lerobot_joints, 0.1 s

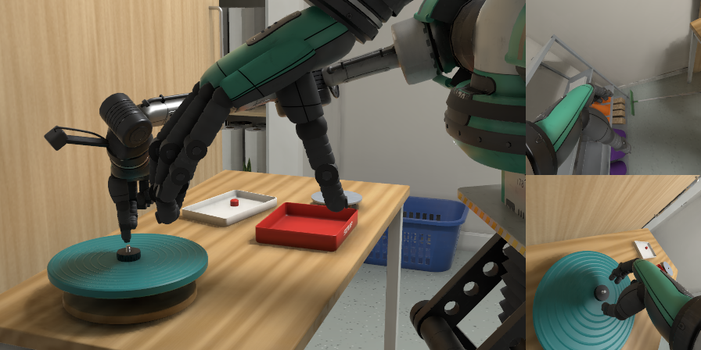R joints 74 17 -75 60 38 -110 121, 589 -190 925, -1 -1 -100, 8 -100 1, 48, tips 15 15 124, 24 78 125, 7 79 126, -10 40 66, -21 39 60. L joints 55 110 -38 117 98 -61 16, 406 437 1150, 0 0 -100, -100 0 0, 96, tips 15 12 123, 21 -106 124, 4 -106 125, -13 -107 122, -28 -104 102. Torso joints 307. Base. Camera 423 933 1292, -5 -97 -25, -100 5 -1
{"right_j1.pos": 74.3, "right_j2.pos": 17.2, "right_j3.pos": -75.4, "right_j4.pos": 60.4, "right_j5.pos": 38.4, "right_j6.pos": -110.0, "right_j7.pos": 121.3, "right_grip.pos": 50, "right_thumb_x.pos": 14.9, "right_thumb_y.pos": 15.4, "right_thumb_z.pos": 124.3, "right_index_x.pos": 23.8, "right_index_y.pos": 77.9, "right_index_z.pos": 125.5, "right_middle_x.pos": 6.7, "right_middle_y.pos": 78.5, "right_middle_z.pos": 125.8, "right_ring_x.pos": -9.8, "right_ring_y.pos": 40.2, "right_ring_z.pos": 65.9, "right_little_x.pos": -21.1, "right_little_y.pos": 38.8, "right_little_z.pos": 59.7, "left_j1.pos": 54.6, "left_j2.pos": 110.1, "left_j3.pos": -38.5, "left_j4.pos": 117.0, "left_j5.pos": 98.4, "left_j6.pos": -60.7, "left_j7.pos": 15.6, "left_grip.pos": 100, "left_thumb_x.pos": 15.0, "left_thumb_y.pos": 12.0, "left_thumb_z.pos": 123.1, "left_index_x.pos": 21.1, "left_index_y.pos": -105.7, "left_index_z.pos": 124.2, "left_middle_x.pos": 4.0, "left_middle_y.pos": -106.2, "left_middle_z.pos": 125.3, "left_ring_x.pos": -12.6, "left_ring_y.pos": -106.9, "left_ring_z.pos": 121.5, "left_little_x.pos": -28.1, "left_little_y.pos": -104.4, "left_little_z.pos": 102.2, "t1.pos": 306.6, "forward.pos": 0.0, "left.pos": 0.0, "turn_left.pos": 0.0}

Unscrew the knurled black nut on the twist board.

{"right_j1.pos": 72.8, "right_j2.pos": 16.0, "right_j3.pos": -75.8, "right_j4.pos": 57.6, "right_j5.pos": 37.4, "right_j6.pos": -107.4, "right_j7.pos": 121.2, "right_grip.pos": 49, "right_thumb_x.pos": 15.2, "right_thumb_y.pos": 16.0, "right_thumb_z.pos": 124.2, "right_index_x.pos": 23.8, "right_index_y.pos": 78.0, "right_index_z.pos": 125.4, "right_middle_x.pos": 6.7, "right_middle_y.pos": 78.6, "right_middle_z.pos": 125.8, "right_ring_x.pos": -9.8, "right_ring_y.pos": 40.4, "right_ring_z.pos": 66.0, "right_little_x.pos": -21.0, "right_little_y.pos": 39.5, "right_little_z.pos": 58.8, "left_j1.pos": 54.5, "left_j2.pos": 110.1, "left_j3.pos": -38.4, "left_j4.pos": 116.9, "left_j5.pos": 98.3, "left_j6.pos": -60.7, "left_j7.pos": 15.6, "left_grip.pos": 100, "left_thumb_x.pos": 15.0, "left_thumb_y.pos": 12.0, "left_thumb_z.pos": 123.1, "left_index_x.pos": 21.1, "left_index_y.pos": -105.7, "left_index_z.pos": 124.2, "left_middle_x.pos": 4.0, "left_middle_y.pos": -106.2, "left_middle_z.pos": 125.3, "left_ring_x.pos": -12.6, "left_ring_y.pos": -106.9, "left_ring_z.pos": 121.5, "left_little_x.pos": -28.1, "left_little_y.pos": -104.4, "left_little_z.pos": 102.2, "t1.pos": 306.5, "forward.pos": 0.0, "left.pos": 0.1, "turn_left.pos": 0.0}
